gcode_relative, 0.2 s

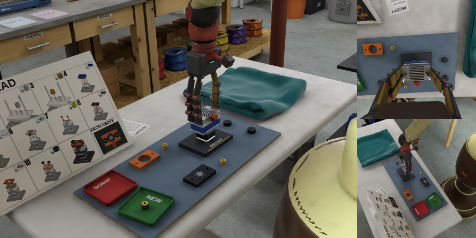R 552 -298 113, 0 0 -100, -13 -99 0, 77. Camera 4 551 631, 53 -70 -47, -81 -58 -6

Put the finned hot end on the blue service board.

G91 G1 X0.4 Y0.0 Z2.3 A-0.2 B-0.1 C0.0 S69.7
